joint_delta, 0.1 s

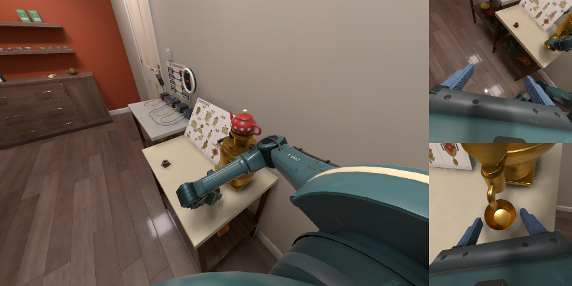R joints 66 35 -104 104 -144 102 141, 439 -247 51, 32 -58 -75, -88 -47 -1, 82. L joints -6 63 39 123 -83 87 -17, 389 353 347, 53 -48 -70, -67 -74 0, 110. Torso joints 356. Base. Camera 103 -48 600, 68 -44 -58, -55 -84 0

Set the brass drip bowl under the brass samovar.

R548498450584509515510500 L500500501500501500501500 B500500500
